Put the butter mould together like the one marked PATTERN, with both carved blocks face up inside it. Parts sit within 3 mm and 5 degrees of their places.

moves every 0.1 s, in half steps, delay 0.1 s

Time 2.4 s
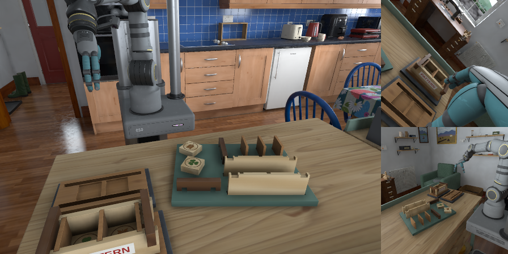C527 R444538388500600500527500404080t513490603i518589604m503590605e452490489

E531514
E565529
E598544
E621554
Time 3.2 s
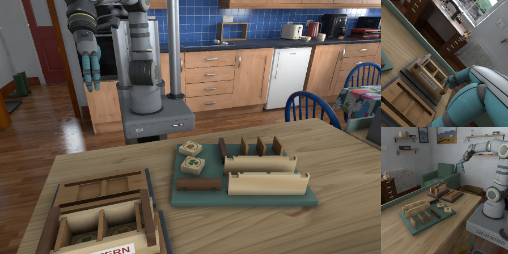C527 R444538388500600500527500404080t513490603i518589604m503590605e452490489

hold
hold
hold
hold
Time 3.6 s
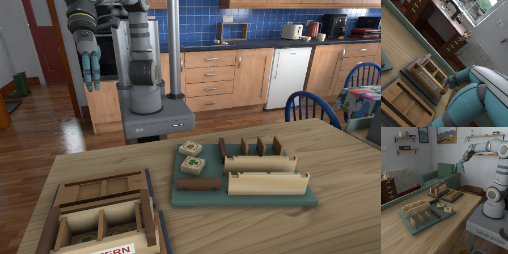C527 R444538388500600500527500404080t513490603i518589604m503590605e452490489

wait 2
R502502499
R508508500504502499500
R520522503513504499500
R535540507523508500500
R550558513531510500500
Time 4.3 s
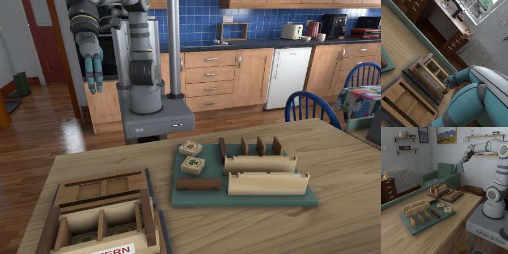C527 R446540389500600503526503403080t513490603i518589604m503590605e452490488

R563572521539516502500
R570586531544520505500
R576594541548526513500
R578600549549530517500
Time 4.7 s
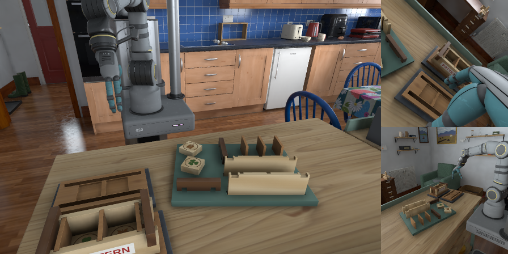C527 R456552393500597525516525405080t513490603i518589604m503590605e453490484

R576600557547536525500
R572598563541538532500
R570590564532538537500e506506452
R564580562520538541500e500508452
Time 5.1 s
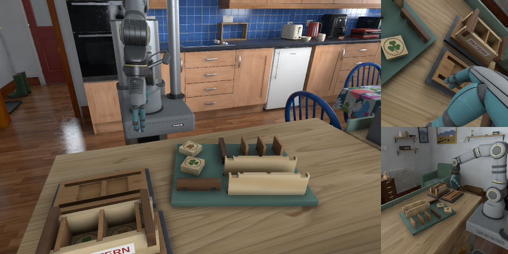C527 R469569404494586551492550414080t513490603i518589604m503590605e455490477

R561568559506538541500e492508452
R563556558491536541500e487510455
R562536545477530533500e485508463
R562520533464526526500e482510466
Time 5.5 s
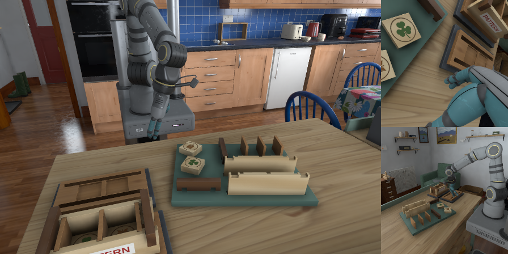C527 R479580415485583554461545420080t513490603i518589604m503590605e454492467

R560506522455524515500e479510470
R561494512449522505500e478510474
R560482508447520496500e477508477
R559474503447516488500e478508482
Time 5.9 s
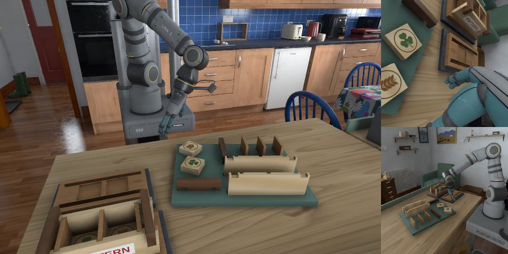C527 R488581417484592535449523417080t513490603i518589604m503590605e451493464

R555468502450514485500e479506484
R548468500458512481500e480506489
R539470500465510483500e484504492
R528476497475506485500e487504495
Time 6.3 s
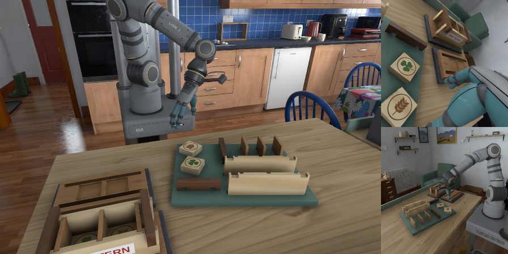C527 R498576417494599509443504418080t513490603i518589604m503590605e447494461

R517484498484504490500e493502496
R509492498e496502499
Re498500499
hold
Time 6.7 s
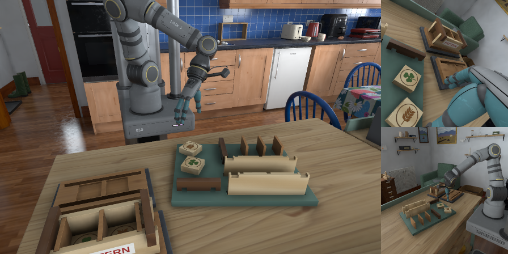C527 R501574416500600500441500419080t513490603i518589604m503590605e446495460

hold
R499498498t500503501i500497501m500497500
R499504498t500505501m500498500
R499538498t500519504i500488503m500493501
R501578498t500503501i500498501m500499500e533506478
R501604498t500515502i500491502m500495500e541518455
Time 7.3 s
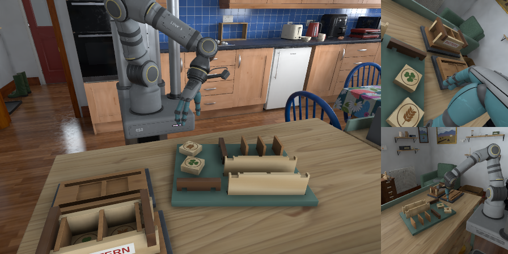C527 R501579416500600500441500419069t513501606i518581607m503585606e448495459

R501608498t500493499i500503499m500500499e537530437
R499592498t500503500i500498500m500498500e528532439
R498570499t500490498i500505498m500501500e521528450
R498542499
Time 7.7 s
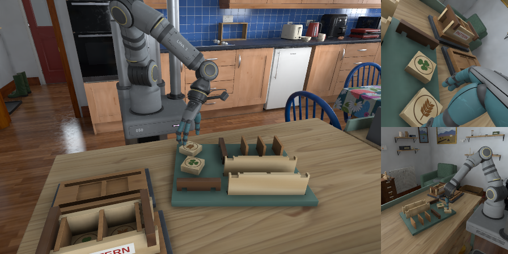C527 R501595416500600500441500419069t513500606i518581606m503584605e453500449

Ri500504499
hold
hold
hold
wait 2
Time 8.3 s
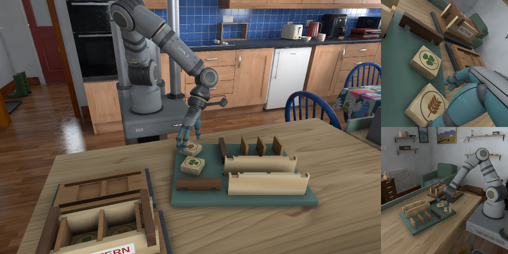C527 R501597416500600500441500419078t513494605i518585605m503584605e454501447

R499498498
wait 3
R500508500500498500500t500502500i500497500m500497500
R500520500500496500500t500508500i500491500m500492500
R498528499t500511500i500488500m500488500
R498528499t500510500i500488500m500488500
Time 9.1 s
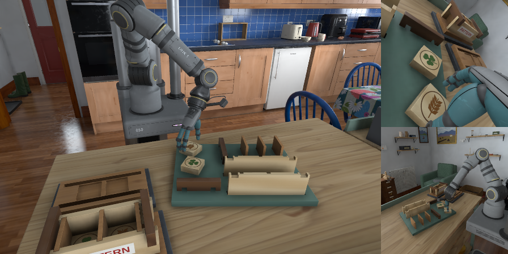C527 R501599416500600500442500419071t513497605i518581605m503581605e455501447

R498518499t500510500i500495500m500493500
Rt500503500i500495500m500495500
Ri500498500m500499500
Rt500509500i500493500m500497500
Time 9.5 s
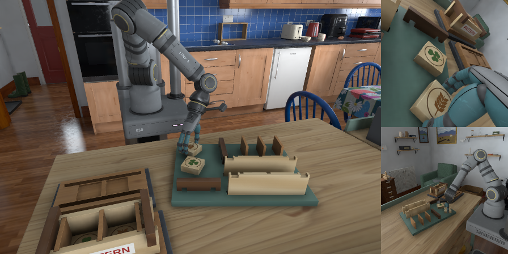C527 R501602416500600500443500418052t513506605i518570605m504571605e456503445

Rt501517499i500489499m500495499
Rt501518499m500494499
Rt501518498i499488499m500493499
Rt501518498
hold
R501496498i500488499
R499476498
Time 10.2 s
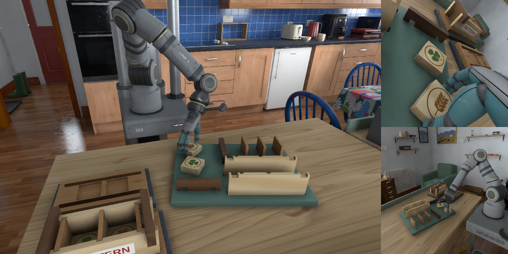C527 R501602416500600500443500418051t513507605i517570605m503570605e456503445

R494452490500498500500
R477430469500492500500e461462560
R456424439500484500500e448462571
R434438406500472500500e437470566
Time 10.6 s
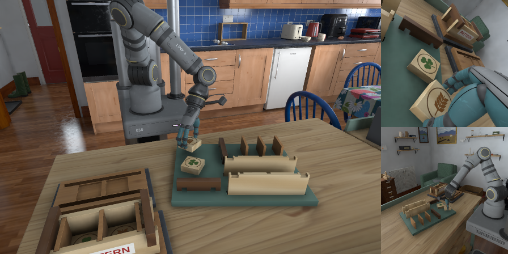C527 R500594413500600500445500417051t513507605i518570605m503570605e453499450

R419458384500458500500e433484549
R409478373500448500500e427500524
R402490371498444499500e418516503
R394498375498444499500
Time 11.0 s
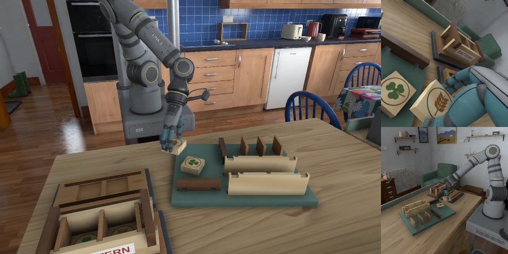C527 R485587392500600501470501405051t513507605i518570605m503570605e439497458

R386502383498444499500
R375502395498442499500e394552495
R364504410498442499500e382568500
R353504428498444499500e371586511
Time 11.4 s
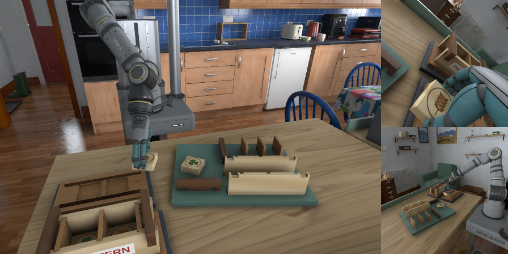C527 R465587374500600501502501400051t513507605i518570605m503570605e422505457

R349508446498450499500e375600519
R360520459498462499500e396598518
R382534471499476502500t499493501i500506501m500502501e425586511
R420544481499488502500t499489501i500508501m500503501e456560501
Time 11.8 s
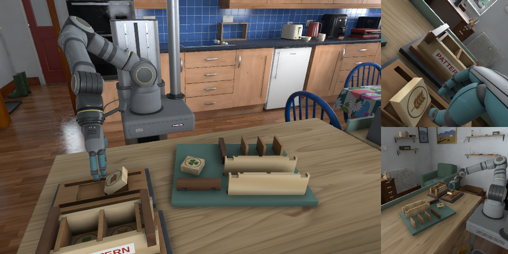C527 R444589366501600500524500403026t514523603i517559604m504564605e406517459

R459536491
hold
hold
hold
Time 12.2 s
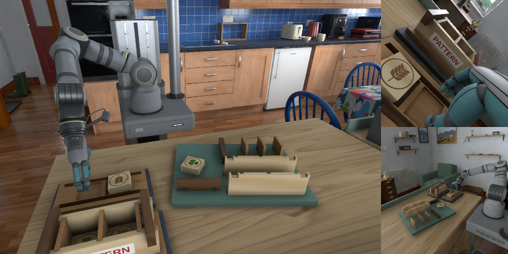C527 R436595365500600500528500404042t513512604i518567605m503567605e400525460

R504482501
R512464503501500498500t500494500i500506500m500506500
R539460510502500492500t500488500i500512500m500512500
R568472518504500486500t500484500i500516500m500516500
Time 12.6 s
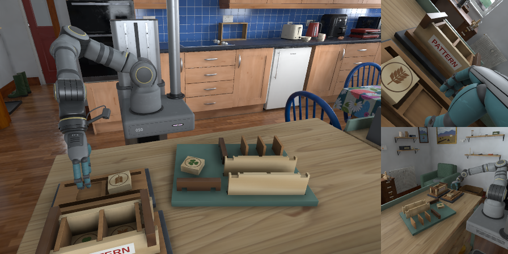C527 R437591365501600500527500404048t513509604i518570606m503570606e401524460

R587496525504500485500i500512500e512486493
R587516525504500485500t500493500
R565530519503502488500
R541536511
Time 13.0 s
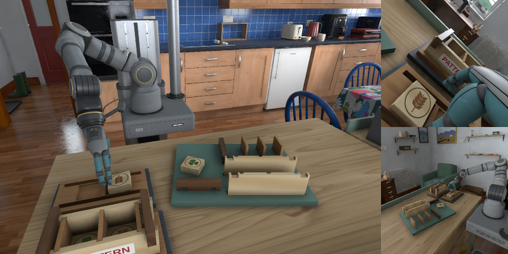C527 R450591369509600502527500404077t512494604i518585606m503584606e403521460

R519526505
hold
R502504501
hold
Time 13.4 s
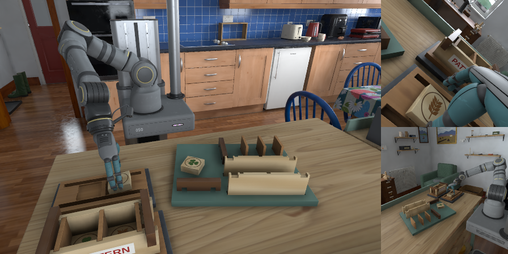C527 R454595370511599503527499404077t512494605i518585606m503584606e404520457

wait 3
R498510499502498501500t500503500i500499500m500498500
R498520499t500508500i500493500m500492500
R498528499t500511500i500490500m500489500
R498526499t500511500i500490500m500489500
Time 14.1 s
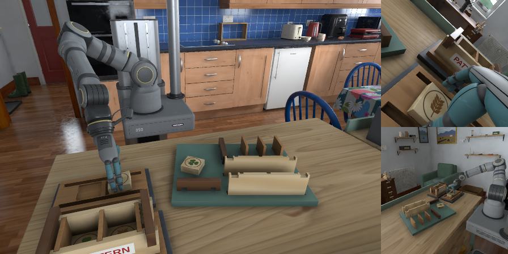C527 R454597370511599503527500404067t513499605i518580606m503579606e404521457

R500518500t500510500i500491500m500490500
Rt500504500i500497500m500495500
Rt500499500i500503500m500500499
Rt501507500i500499500m500498500
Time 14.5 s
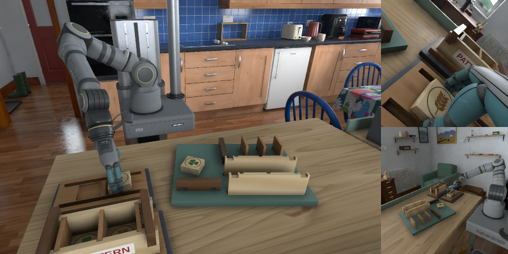C527 R454599370511599503527500404053t513506605i518572606m503572606e404521456

Rt501514499i500493500m500495499
Rt501519498i500489499m500493499
Rt500517498i500491499
Rt500518498i500490499m500491499
R501498498
R501496498
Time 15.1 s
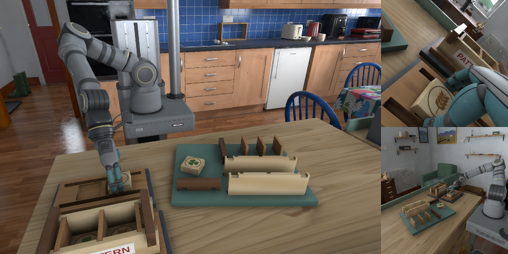C527 R454600370511599503527500404051t513508605i518572605m503572605e404521456

R497480497
R486464496
R461456490498500508500e486504523
R434460483496500514500e484506523
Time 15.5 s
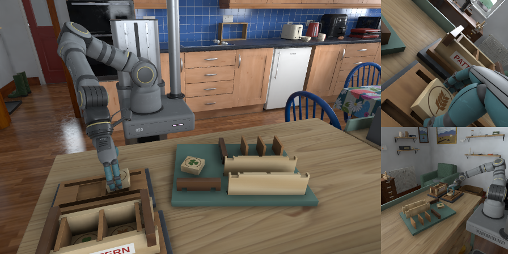C527 R453596370511599503527500404051t513508605i518572605m503572605e404521457

R415478478495500517500
R412498475495500517500
R435518481
R462530488
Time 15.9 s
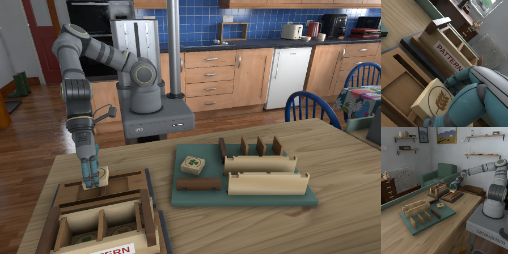C527 R438593366501600501527500404051t513508605i518572605m503572605e401523460

R485526496
hold
hold
hold
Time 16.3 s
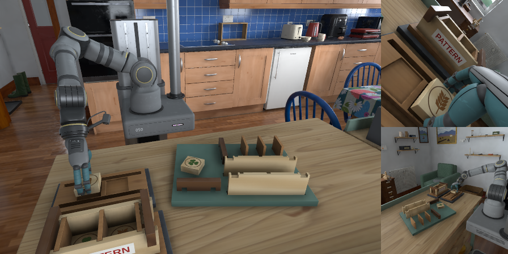C527 R436597365500600501527500404051t513508605i518572605m503572605e401524459

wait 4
R502500501
hold
hold
hold
R501500498
R501504498499498504500
R501506498498498506500
R501510498498498506500
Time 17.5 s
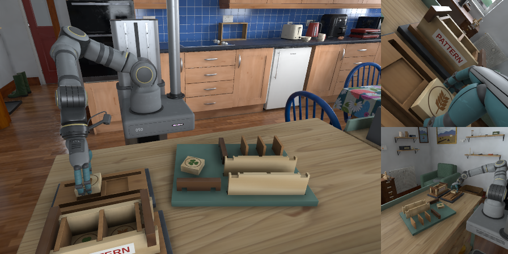C527 R436597365499600500528501404051t513508605i518572605m503572605e401524459

R501512498499500504500
R500514500
R500514500
R500514500
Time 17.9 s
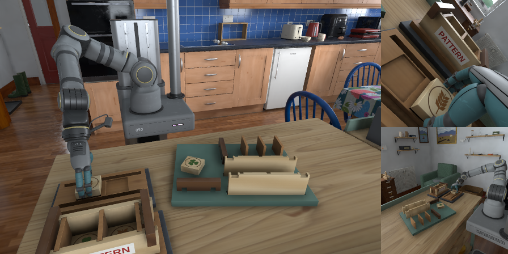C527 R436599365497600500528501404051t513508605i518572605m503572605e402523458

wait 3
Rt500513499i500492500m501494499
R500500500t500505500i500497500m500498500
Rt500499500i500501500m500501500
Rt500499500i500501500m500501500
R501498498t500498500i500502500m500502500
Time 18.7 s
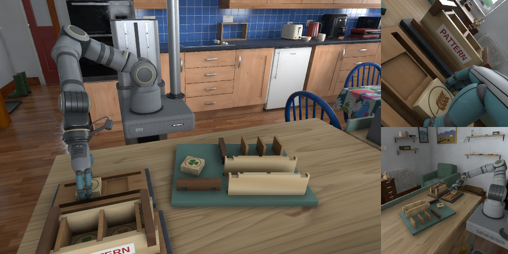C527 R436600365497600500528501404054t512506605i518573605m503573605e402523458

R502494499t500498500i500502500m500502500
R502474499t500494500i500506500m500505500e497498510
R510452503500498500500t500489500i500511500m500510500e498492516
R537436516500490500500i500509500m500509500e501482521
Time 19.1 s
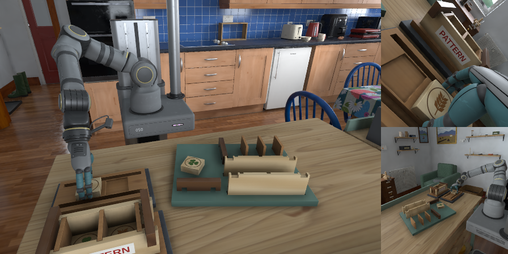C527 R436598365497600500528500404062t512503605i518578606m503577605e402523458

R572436531500480500500e505478520
R608450545501462498500
R626470554501448498500
R636488557501438498500
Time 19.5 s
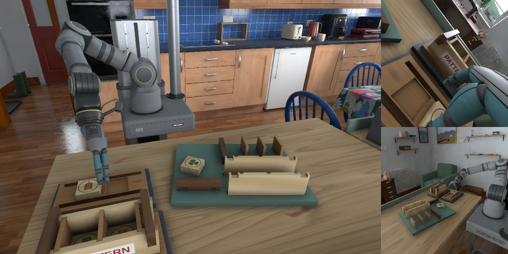C527 R448589370497600499541500409077t512494605i518585605m503584605e403520461

R640498558501434498500e494534467
R642504558503432497500
R642508558503432497500
R640512558503434497500
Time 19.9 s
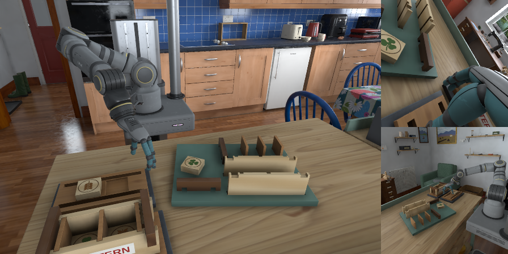C527 R474588381499600499575500434077t512494605i518585605m503584605e402526454

R638516557502438499500e531536428
R628526554502452499500e539528430
R611534548502466499500
R580540534
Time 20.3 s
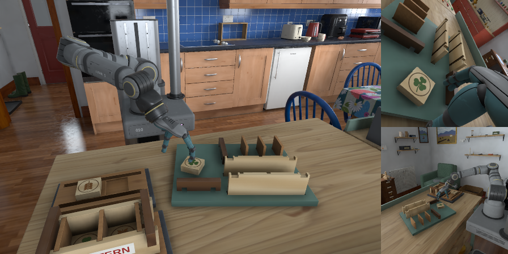C527 R494591389499600500591501458077t512494605i518585605m503584605e407530445

R548542521
R522530510
hold
hold
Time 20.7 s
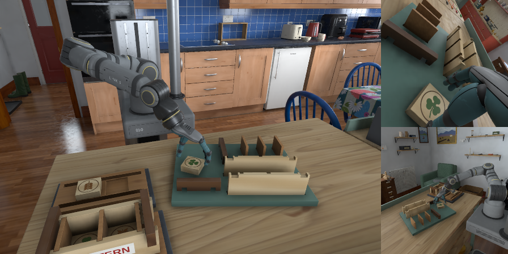C527 R503598393500600500593500463077t512494605i518585605m503584605e412531439

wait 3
R499500498
hold
R499500498
hold
hold
R500508500t501505500i500495500m500495500
R500518500t501510500i500489500m500489500
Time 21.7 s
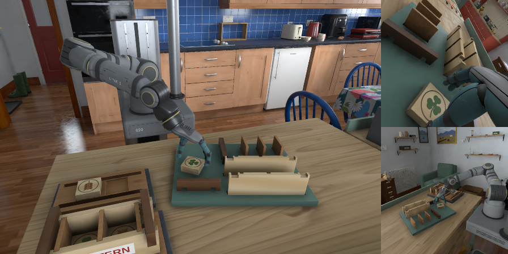C527 R503598393500600500593500462077t512495605i518585606m503584605e412531439

R500526500t500510500i500489500m500488500
R500528500t500509500i500490500m500488500
Rt500508500i500497500m500495500
Rt500499500i500497500
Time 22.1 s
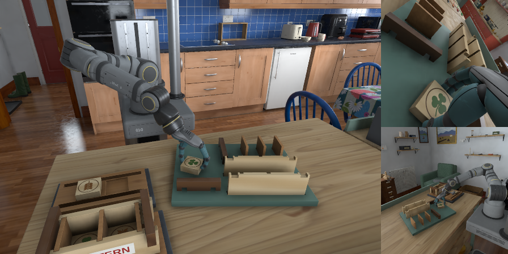C527 R503602393500600500593500462054t513505605i518572606m503571605e413531438

Rt500502500i500499500
Rt500509500i500495500m500496500
Rt501517499i500491499m500494499
Rt501518498i500490499m500494499
Rt501518498i500489499m500492499
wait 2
R499496498
R493478496500502500500
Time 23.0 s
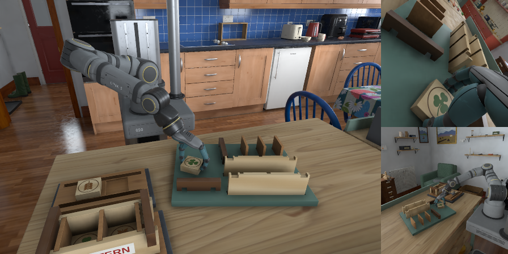C527 R503603393500600500593500462051t513507605i518570605m503570605e413532438

R484458492500506500500
R456444480500520500500e476478537
R428444467500536500500e470468552
R400456455499554502500e470454567
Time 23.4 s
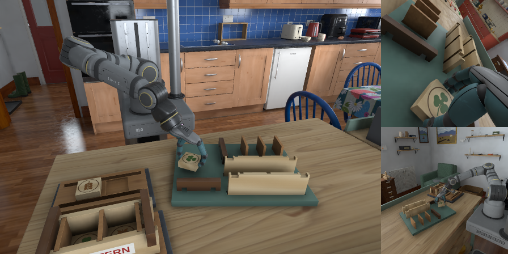C527 R500597392500600500591500459051t513507605i518570605m503570606e411530440

R388468448498566501500e482442570
R380480446498572501500
R378488443499576502500
R377494443499576502500
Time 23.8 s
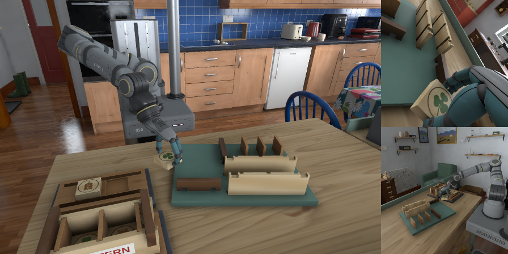C527 R480591383499600499568500427051t513507605i518570605m503570606e408519454

R380500444499574502500e527448532
R384510447499560502500
R395520452499542502500
R422532465499524502500
